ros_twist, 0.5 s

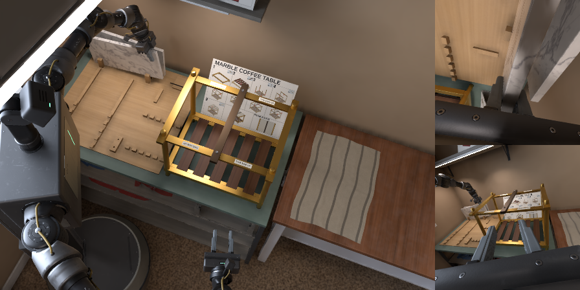R 579 -275 485, 22 96 -14, 97 -23 -1, 40. L 433 739 202, 25 -15 -96, 50 86 0, 16. Base. Camera 413 -686 1849, 13 47 -87, 98 -17 5

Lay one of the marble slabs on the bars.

right_twist: {linear: {x: 0.000, y: 0.000, z: 0.000}, angular: {x: 0.00, y: 0.00, z: 0.00}}
right_gripper: {position: 0.040}
left_twist: {linear: {x: 0.052, y: -0.031, z: 0.115}, angular: {x: -0.15, y: -0.27, z: 0.00}}
left_gripper: {position: 0.000}
cmd_vel: {linear: {x: 0.000, y: 0.000}, angular: {z: -0.002}}
